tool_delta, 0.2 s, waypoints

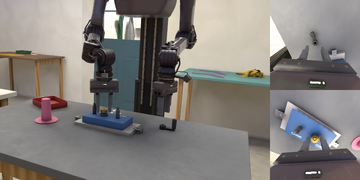R -112 292 960, 1 100 0, -98 1 -22, 36. L 130 284 950, 0 100 0, -63 0 -77, 42. Base. Camera 362, 1 21 98, 100 -5 0

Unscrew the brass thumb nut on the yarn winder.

R501500500499501552501 L500500500
